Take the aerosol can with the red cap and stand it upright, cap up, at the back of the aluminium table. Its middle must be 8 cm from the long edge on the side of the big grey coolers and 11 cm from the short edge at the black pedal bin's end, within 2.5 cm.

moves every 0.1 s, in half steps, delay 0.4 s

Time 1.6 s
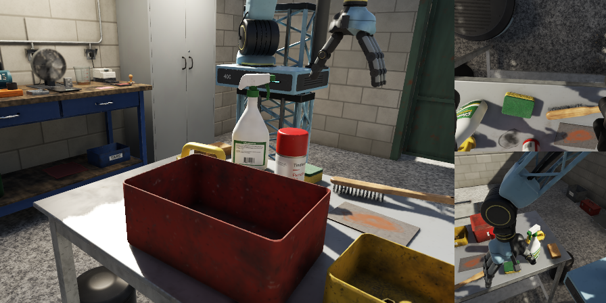C519 R583522486500600501578501438152t500408676i530590678m500590678r470590678e540376562

hold
R496500495t500503500i500497500m500497500r500497500
R492500486500498500500t500507500i500493500m500493500r500493500
R483502469500496500500t500510500i500490500m500490500r500490500
R471502451500496500500t500510499i500490499m500490499r500490499
R461502433500496500500t500509499i500490499m500490499r500490499
R451502418500496500500t500507500i500490500m500490500r500490500
R447502409500496500500t500507500i500490500m500490500r500490500
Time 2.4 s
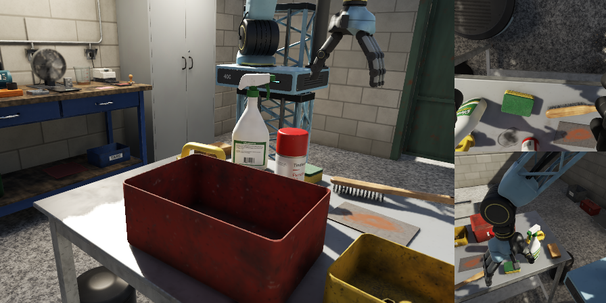C519 R581522483500600501579501439145t500415677i530583679m500583679r470583679e540377559

R445504408498494499500t500507500i500495500m500495500r500495500
R444504409497494501500t500507500i500495500m500495500r500495500
R443504411497496501500t500505500i500499500m500499500r500499500
R442506410497496501500t500503501i500494501m500494501r500494501
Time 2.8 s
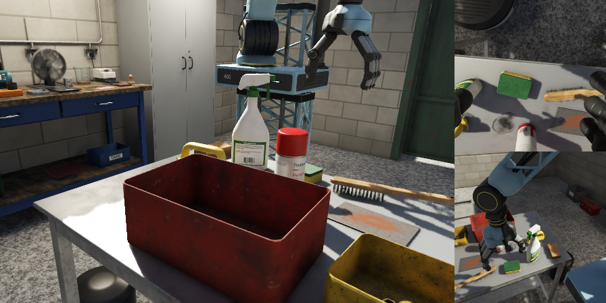C519 R571522466500600501581501442122t500424676i530570678m500570678r470570678e538380549

R442510410499494502500t500498499i500498500m500498500r500498500
R441514412500494500500t500501499
R442518413498494499500e484536440
R444518418497496501500t500513500i500494500m500494500r500494500
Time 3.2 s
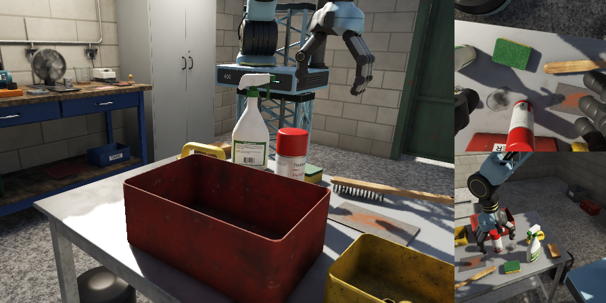C519 R558523446500600501583500445112t500430677i530566678m500566678r470566678e534385536

R450518427497496501500t500502500i500500499m500500499r500500499
R457518440497496501500t500504500i500498500m500498500r500498500
R464516451497496501500t500497500i500503500m500503500r500503500
R476510465497496501500t500498500
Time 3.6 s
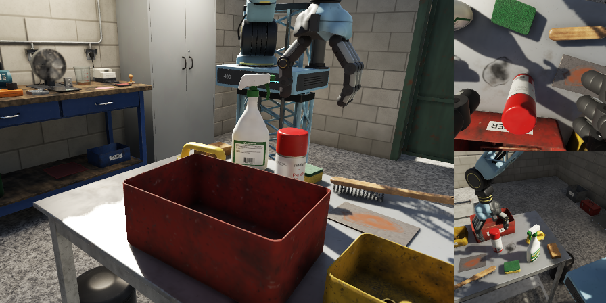C519 R545527427500600501586500448107t500433676i530563678m500563678r470563678e530393522

R484506479500496500500
R490504489
hold
R502500501497500501500
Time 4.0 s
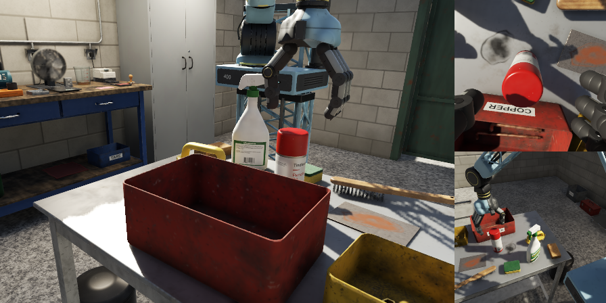C519 R538530416500600500587500451106t500434676i530563678m500563678r470563678e527400513

hold
hold
R497500501t500502500i500499500m500499500r500499500
R497508501t500505500i500496500m500496500r500496500
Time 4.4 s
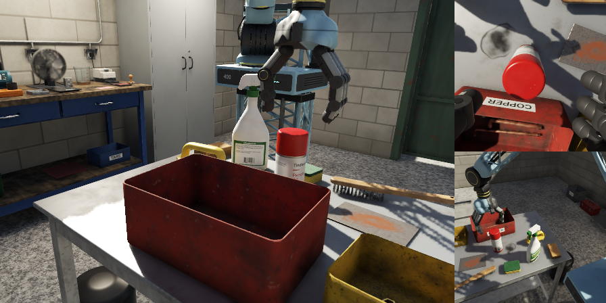C519 R536531415500600500588500452107t500434676i530564678m500564678r470564678e526401512

R496518502t500506500i500493500m500493500r500493500
R494538503t500508500i500495500m500495500r500495500
R492558505t500507500i500495500m500495500r500495500
R494578503t500501500i500495500m500495500r500495500
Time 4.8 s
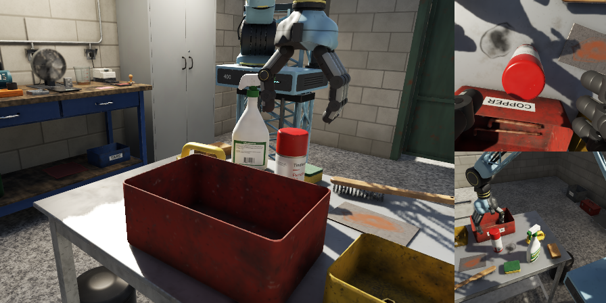C519 R536532415500600500588500452104t500436676i530563678m500563678r470563678e526401512

R495590501t500499500
R496588502t500501500i500497500m500497500r500497500
R499578502t500503500
R501562503t500499500
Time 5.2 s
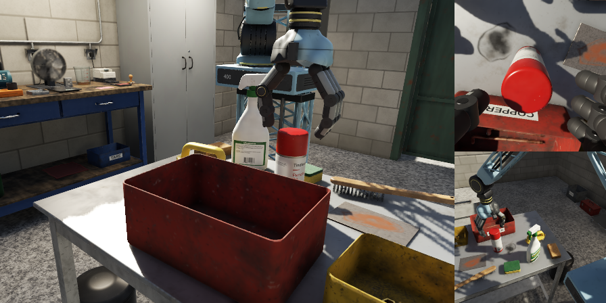C519 R535544415500600500588500452091t500442676i530556678m500556678r470556678e525405508

R502550501t500505500i500496500m500496500r500496500
R500534500t500501500i500499500m500499500r500499500
R500518500t500503500i500499500m500499500r500499500
R499506502t500501500i500501500m500501500r500501500
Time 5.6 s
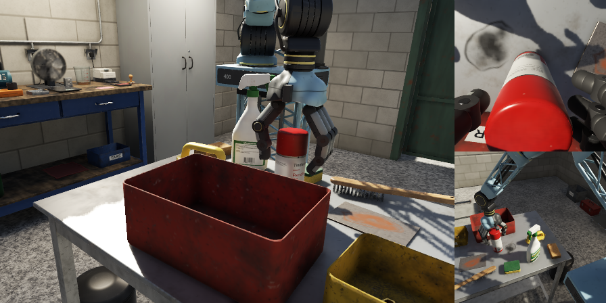C519 R534561416500600500588500452088t500443676i530553678m500553678r470553678e525413500

R499502502
hold
Ri500501500m500501500r500501500
Rt500499500i500498500m500498500r500498500
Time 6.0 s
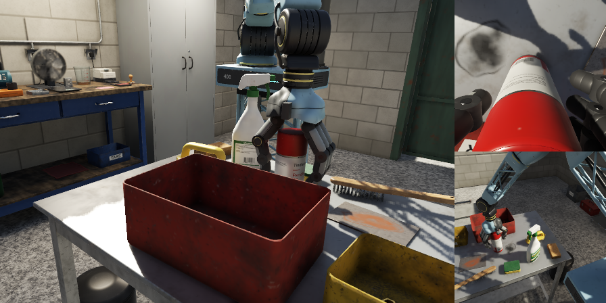C519 R535566416500600500588500452084t500445676i530552678m500552678r470552678e525415497

Ri500494500m500494500r500494500
Ri500491500m500491500r500491500
Ri500489500m500489500r500489500
Ri500489500m500489500r500489500
Ri500489500m500489500r500489500
Rt500501500i500501500m500501500r500501500
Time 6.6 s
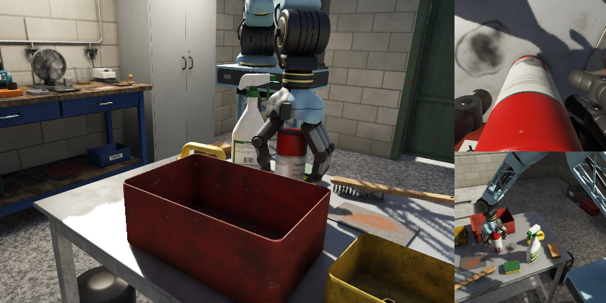C519 R534566416500600500588500452080t500444676i530547678m500547678r470547678e525415497

Rt500508499i500500499m500499499r500500499
Rt500519498i500496498m500494498r500496498
Rt500527496i500489498m500486498r500489498
Rt500523496i500489498m500484497r500489498
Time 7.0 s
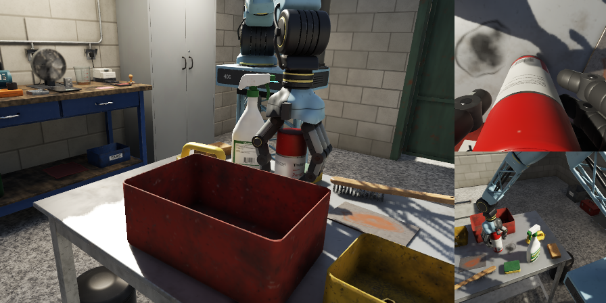C519 R535566416500600500588500452072t500444676i530536678m500539678r470536678e525415497

Rt500524495i500485498m500475495r500486498
Rt500524494i500484497m500472494r500488498
hold
Rt500525494i500485497m500472494
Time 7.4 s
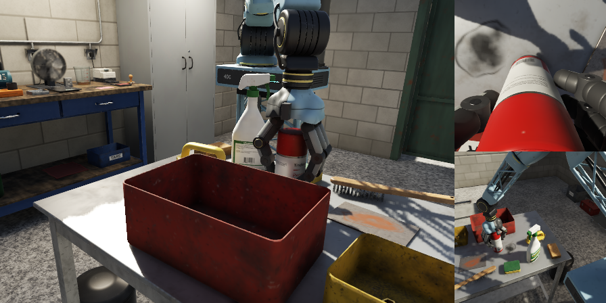C519 R534566416500600500588500452060t500457675i530533677m500540678r470529676e525415497

hold
Rr500498500
R500500500
R497492501
R494482503
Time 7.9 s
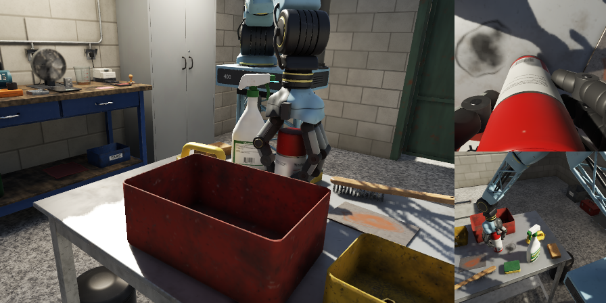C519 R534566416500600500588500452059t500457675i530531677m500538679r470520675e525415498

R476470509
R455464518
R431468527e470472527
R412480534e461476526
R407490536
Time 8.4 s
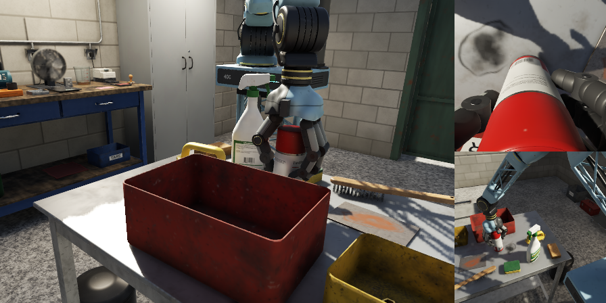C519 R532563416500600500588500452059t500457675i530531678m500539679r470521675e524413500

R405496539
R406496542502500501500
R406498545
R408498546
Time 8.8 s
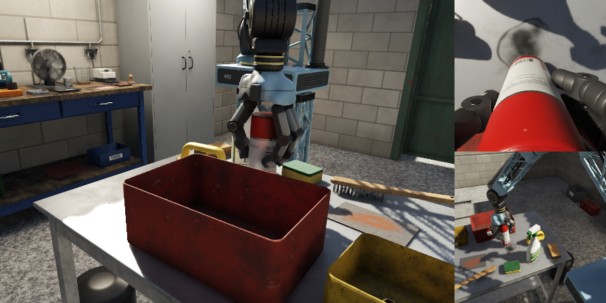C519 R515559423500600499588500452059t500457675i530531678m500539679r470520675e515407506

R406496545
R406496542
R405498535
R403500519
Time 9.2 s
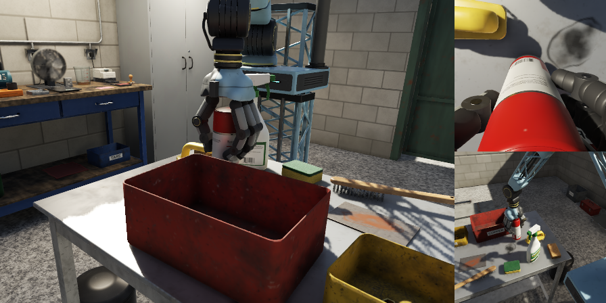C519 R495559433500600500588500452059t500457675i530531678m500539679r470520675e505404511

R400498501e455516501
R402498482e457526491
R405498465e456534484
R410498452i500485495
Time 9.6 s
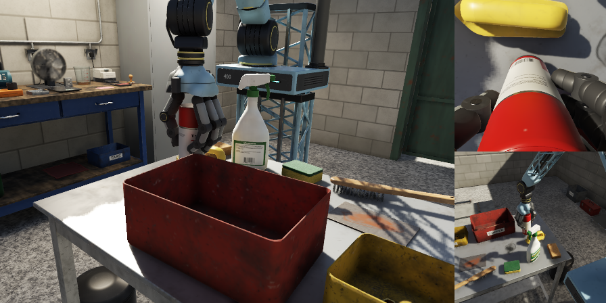C519 R474558440500600500588500452059t500457675i530531678m500539679r470520675e494404516

R414498445
R420498439
R423500438
R431504441
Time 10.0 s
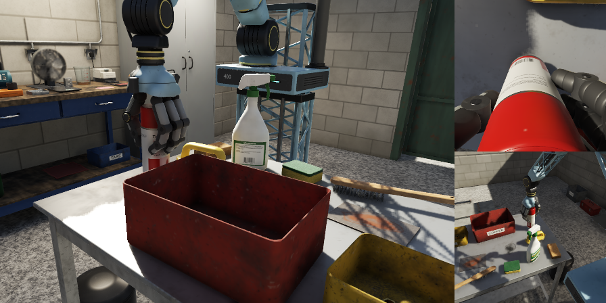C519 R453558434500600500588500452059t500457675i530531678m500539679r470520675e484411513

R441508447
R455512458
R467516469499500502500
R481516482
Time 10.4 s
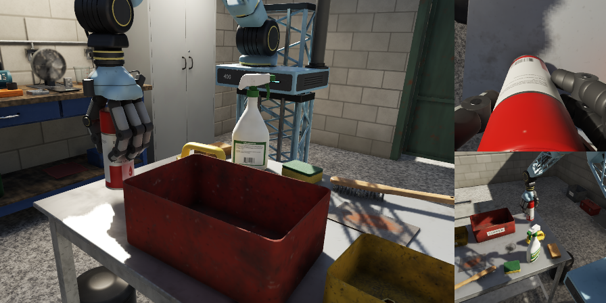C519 R436559421501600501588500452059t500457675i530530677m500538679r470520675e475423507

R491512492
R498504499
hold
hold
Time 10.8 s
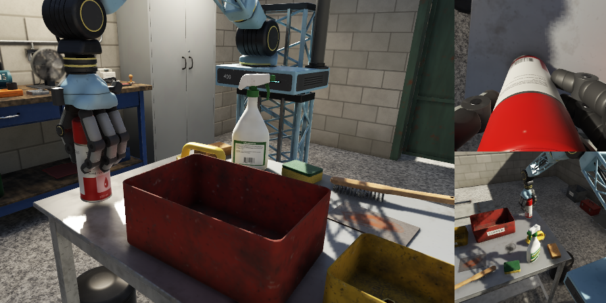C519 R429563413500600501588500452059t500457675i530531677m500538679r470520675e471433502

hold
R500500500t500524495m500478495
R500502500t500512499i500493499m500488498r500499500
R501504498t500500499i500500501m500499500r500501500
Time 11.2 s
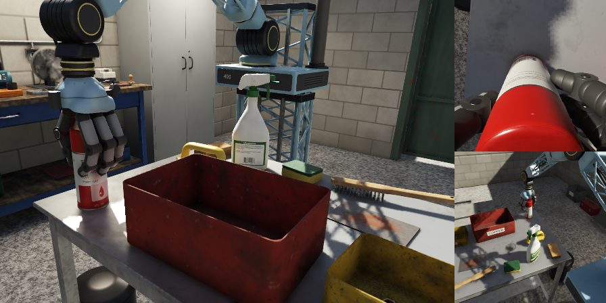C519 R428563413500600500588500452058t500457675i530530677m500538679r470520675e471433502

Rt500500499i500501500m500501500
R502502501t500500499i500501500
Rt500501500i500501499m500501500r500502500
R500496500t500500501i500502500m500502500r500502500
R500492500t500496501i500507500m500506500r500508501
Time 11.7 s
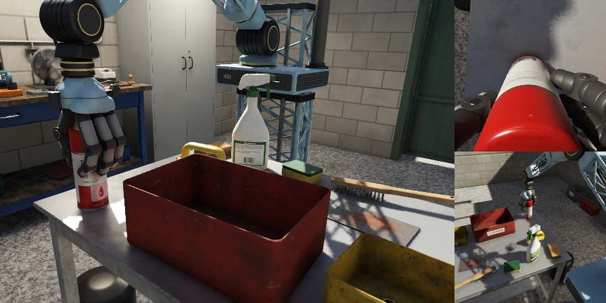C519 R428563413500600500588500452061t500454675i530530677m500538679r470520675e471433502

R500486500t500492501i500516501m500509500r500516502
R500474500t500489500i500517501m500510499r500522502
R500460500t500488500i500516501m500510500r500524502
R500446500t500488500i500512500m500510499r500521501
